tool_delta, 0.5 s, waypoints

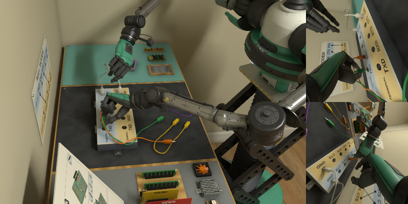R -107 668 973, -61 77 -21, 33 0 -94, 15, tips 16 26 124, 15 68 126, 7 43 74, -10 40 66, -21 39 59. L -117 734 803, -63 69 -35, 54 6 -84, 0, tips 15 -35 124, 16 -56 125, 6 -45 63, -10 -43 56, -22 -42 51. Base. Camera 1629, 4 63 78, 100 -7 0

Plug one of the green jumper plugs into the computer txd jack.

R500500500t500500500i500500500m500500500r500500500l501500500 L504501503500500500499t503473489i505524488m500500501r500500500l500500500 B500500500
